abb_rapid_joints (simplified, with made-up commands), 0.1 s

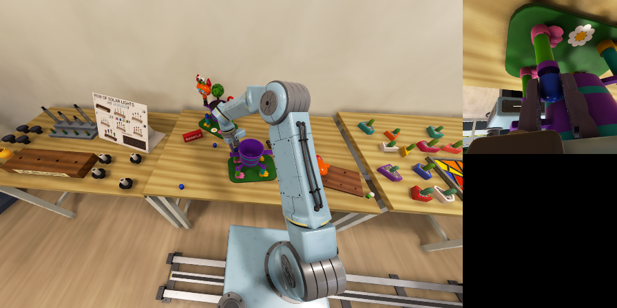R joints -15 47 23 89 -46 83 -17, 516 228 106, -24 -26 -93, 64 -77 5, 22. Torso joints 511. Base. Camera 15 191 693, 63 6 -78, 10 -100 0
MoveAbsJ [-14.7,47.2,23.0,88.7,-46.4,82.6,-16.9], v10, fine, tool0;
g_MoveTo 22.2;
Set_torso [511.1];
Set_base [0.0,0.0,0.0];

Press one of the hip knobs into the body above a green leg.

MoveAbsJ [-14.7,47.8,22.8,88.9,-46.4,81.5,-16.3], v50, fine, tool0;
g_MoveTo 12.5;
Set_base [0.0,-0.2,0.0];
